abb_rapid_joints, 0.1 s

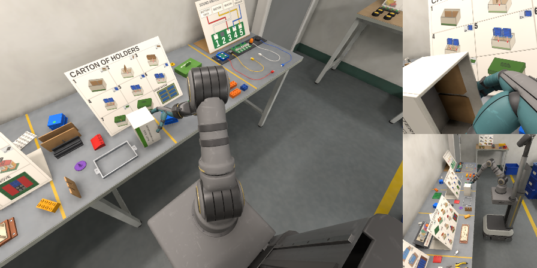R joints 31 40 1 110 87 63 -75, 498 -29 872, 3 86 -50, 100 -3 0, 81, tips 13 -12 102, 18 86 105, 3 83 105. Torso joints 506. Base. Head -40 55. Camera -5 112 1467, 44 -37 -82, -64 -77 0
MoveAbsJ [31.4,39.9,0.7,109.5,87.2,63.3,-75.5], vmax, fine, tool0;
g_MoveTo 80.6;
Set_thumb [13.2,-11.9,102.0];
Set_index [17.6,86.3,104.8];
Set_middle [3.5,82.6,105.5];
Set_torso [505.7];
Set_base [0.0,0.0,0.0];
Set_head [-40.0,54.9];

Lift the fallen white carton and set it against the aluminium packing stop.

MoveAbsJ [31.3,38.8,0.6,109.9,86.9,63.4,-74.7], vmax, fine, tool0;
g_MoveTo 68.7;
Set_thumb [12.7,0.6,104.4];
Set_index [17.5,76.6,107.6];
Set_middle [3.5,71.8,104.5];
